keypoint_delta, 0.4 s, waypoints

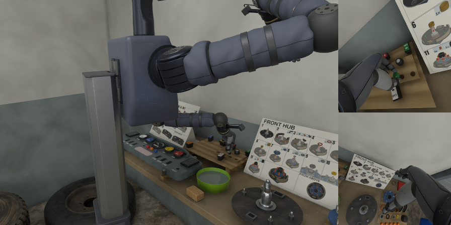R 387 54 861, 0 100 0, 91 0 41, 96, tips 15 -12 123, 21 106 124, 4 106 125, -13 107 122, -28 104 102. L 311 545 1180, 0 100 0, -59 0 -81, 5, tips 15 -34 124, 15 -63 125, 7 -44 64, -10 -41 57, -22 -41 52. Base. Camera 1492, -1 27 96, 100 3 0

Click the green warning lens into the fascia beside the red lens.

R499500500 L413473530502500506499500495t501488496i502512496m500499498r500500500l500500499 B500500500
